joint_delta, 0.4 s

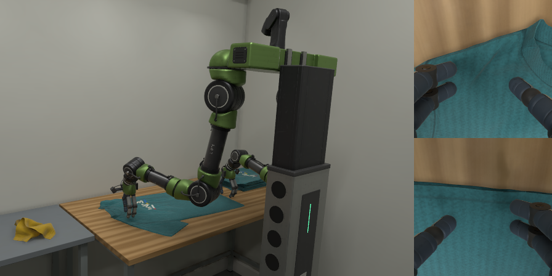R joints 5 -9 112 7 -64 170, 474 -240 843, 0 0 -100, -100 -8 0, 55, tips 0 -37 145, 12 35 147, -12 35 146. L joints 21 4 99 21 -69 146, 529 350 845, 0 0 -100, 98 -20 0, 53, tips 0 36 146, 12 -35 146, -12 -35 146. Torso joints 660. Base. Camera -807 1124 1449, 72 -67 -16, -67 -74 5

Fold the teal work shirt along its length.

R497496465500540498501t500500500i500500500m500501500 L504488472515537474501t500500499i500500500m500500500
